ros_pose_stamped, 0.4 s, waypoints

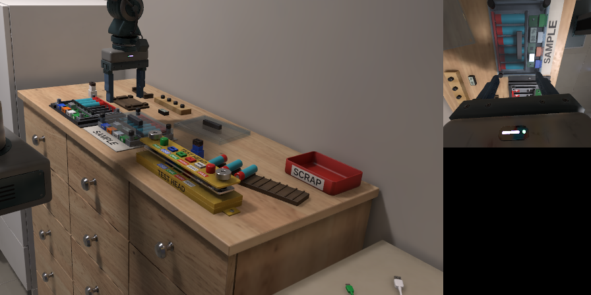R 492 138 985, 0 0 -100, -100 0 0, 79. Base. Camera -175 -923 1336, 65 67 -36, 74 -67 7
pose: {position: {x: 0.4923, y: 0.1383, z: 0.9851}, orientation: {x: -0.709, y: 0.705, z: 0.000, w: 0.001}}
gripper: {position: 0.0791}
base: {forward: 0.0000, left: 0.0000, turn_left: 0.000}

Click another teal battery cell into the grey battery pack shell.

pose: {position: {x: 0.5030, y: -0.0280, z: 0.9850}, orientation: {x: -0.734, y: 0.679, z: 0.000, w: 0.001}}
